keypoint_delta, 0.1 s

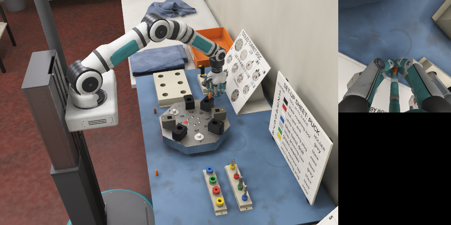R 179 1146 1515, 0 100 0, 17 0 99, 7, tips 0 -11 147, 11 -3 147, 7 10 148, -8 10 147, -11 -4 146. Base. Camera 1192, -4 64 77, 100 6 0

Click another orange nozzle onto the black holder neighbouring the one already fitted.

R466466476502501507499501493t500516490i480506487m487481485r514482486l518506488
